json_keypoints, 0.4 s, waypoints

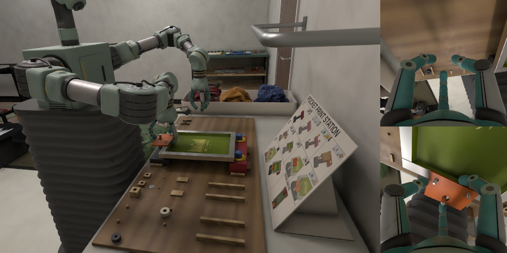R 349 35 98, -15 18 -97, -16 -97 -15, 71, tips 0 -42 145, 39 18 146, -40 20 146. L 456 293 141, 0 0 -100, 34 -94 0, 36, tips 0 26 146, 22 -13 147, -22 -13 146. Base. Camera 661 -829 521, -21 90 -39, 98 21 -6
{"right": {"points": [366.4, 13.7, 214.9, 356.2, 79.2, 105.1, 341.5, -9.2, 91.2], "thumb": [0.0, -41.8, 145.4], "index": [39.4, 18.4, 146.0], "middle": [-40.0, 20.1, 146.3]}, "left": {"points": [455.8, 293.5, 261.4, 465.6, 267.1, 141.5, 446.6, 319.5, 141.3], "thumb": [0.0, 26.2, 146.1], "index": [22.3, -12.6, 147.1], "middle": [-22.1, -13.1, 146.1]}, "base": [0.0, 0.0, 0.000]}

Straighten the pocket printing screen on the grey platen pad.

{"right": {"points": [366.4, 14.7, 219.5, 357.6, 88.5, 111.0, 340.2, -16.4, 94.5], "thumb": [0.0, -51.7, 146.8], "index": [44.8, 26.5, 146.9], "middle": [-44.8, 26.7, 146.5]}, "left": {"points": [455.9, 293.3, 261.4, 465.7, 266.9, 141.5, 446.6, 319.4, 141.4], "thumb": [0.0, 25.9, 146.1], "index": [22.4, -12.7, 147.0], "middle": [-21.7, -12.9, 146.0]}, "base": [0.0, -0.2, 0.000]}
